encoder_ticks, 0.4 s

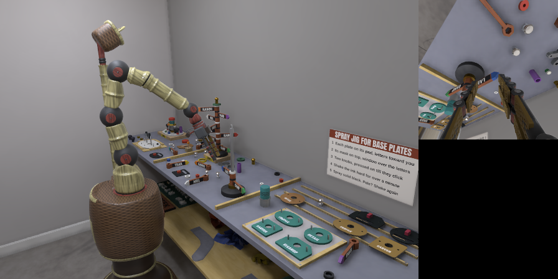R joints 3 -12 17 124 -21 30 41, 497 -78 180, 37 -20 -91, 47 88 -1, 46. Torso joints 88. Base. Camera 23 -1661 761, 26 92 -28, 96 -29 -5
2088,1909,2243,3455,1808,2389,2510,46,88,0,0,2048

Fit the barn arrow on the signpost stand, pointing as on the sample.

1926,1903,2277,3455,1742,2394,2675,46,88,0,0,2048
